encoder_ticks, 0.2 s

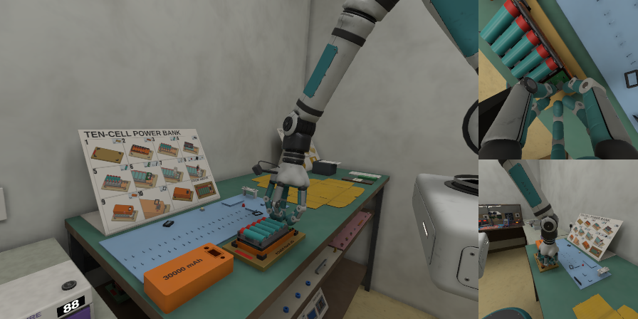R joints 16 20 131 23 32 62, 442 -54 49, 3 20 -98, -13 -97 -21, 16, tips 0 -18 143, 23 -6 146, 9 12 143, -8 11 142, -24 -6 146. Torso joints 647. Base. Camera 221 526 305, 53 -83 -16, -84 -54 3
2228,2281,3536,2305,2416,2758,16,0,-18,143,23,-6,146,9,12,143,-8,11,142,-24,-6,146,647,0,0,2048

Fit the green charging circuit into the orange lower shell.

2236,2287,3534,2329,2420,2729,15,0,-18,143,14,-5,142,8,12,143,-8,11,142,-15,-5,142,647,0,0,2048
